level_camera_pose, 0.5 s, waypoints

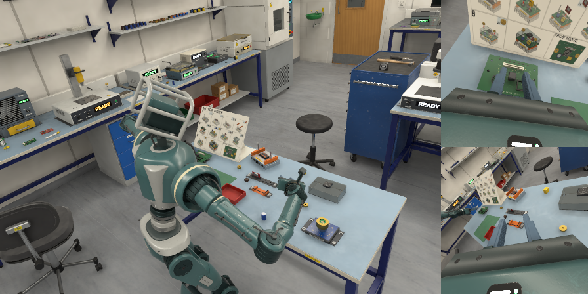R 200 870 1165, -5 31 95, 94 32 -6, 36. L -296 1017 1778, 54 58 61, 75 0 -66, 34. Base. Camera 1883, -6 50 87, 99 12 0
R550717541495531595594532494036 L426754694554558561575500434034 B500500500

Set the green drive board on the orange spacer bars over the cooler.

L430764698555557561574500433034
